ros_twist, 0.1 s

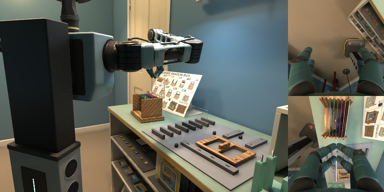R 475 -207 1092, -1 -1 -100, 72 -69 0, 0, tips 19 -5 131, 19 7 131, -19 7 130, -19 -6 130. L 385 421 1133, 0 0 -100, 0 -100 0, 112, tips 19 66 131, 19 -66 131, -19 -66 131, -19 66 131. Base. Camera -537 -507 1203, 92 33 -21, 34 -94 2

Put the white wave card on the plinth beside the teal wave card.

right_twist: {linear: {x: 0.094, y: 0.205, z: 0.001}, angular: {x: 0.00, y: -0.02, z: -0.10}}
right_gripper: {position: 0.000}
right_thumb: {thumb_x: 0.000, thumb_y: 0.000, thumb_z: 0.000}
right_index: {index_x: 0.000, index_y: 0.000, index_z: 0.000}
right_middle: {middle_x: 0.000, middle_y: 0.000, middle_z: 0.000}
right_ring: {ring_x: 0.000, ring_y: 0.000, ring_z: 0.000}
left_twist: {linear: {x: 0.000, y: 0.003, z: -0.001}, angular: {x: 0.00, y: 0.00, z: 0.00}}
left_gripper: {position: 0.112}
left_thumb: {thumb_x: 0.000, thumb_y: 0.000, thumb_z: 0.000}
left_index: {index_x: 0.000, index_y: 0.000, index_z: 0.000}
left_middle: {middle_x: 0.000, middle_y: 0.000, middle_z: 0.000}
left_ring: {ring_x: 0.000, ring_y: 0.000, ring_z: 0.000}
cmd_vel: {linear: {x: 0.000, y: 0.000}, angular: {z: 0.00}}
